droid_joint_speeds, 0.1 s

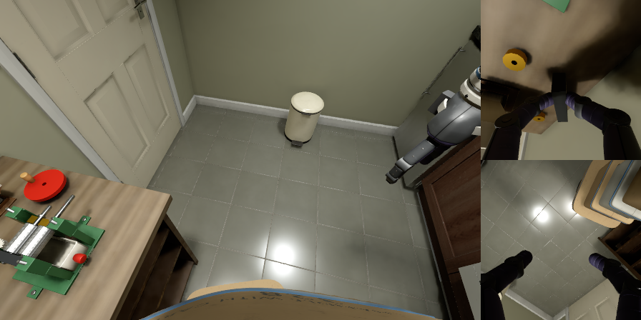R joints 148 54 -126 137 -76 30 56, 271 -334 257, 0 0 -100, -35 94 0, 69, tips 0 -43 146, 0 42 147. L joints 75 75 -111 39 -33 30 -7, 363 749 48, 43 6 -90, -15 99 0, 9, tips 0 12 145, 0 -14 146. Torso joints 595. Base. Camera 89 -7 576, 59 -8 -80, -13 -99 0

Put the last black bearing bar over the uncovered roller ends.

[0.00, 0.00, 0.00, 0.00, 0.00, 0.00, 0.00, 0.46, 0.000, 0.000, 0.000, 0.000, 0.000, 0.000, 1.11, 0.43, 0.17, 0.70, -1.13, -0.79, -0.39, 1.00, 0.000, 0.000, 0.000, 0.000, 0.000, 0.000, 0.000, 0.000, 0.000, 0.00]
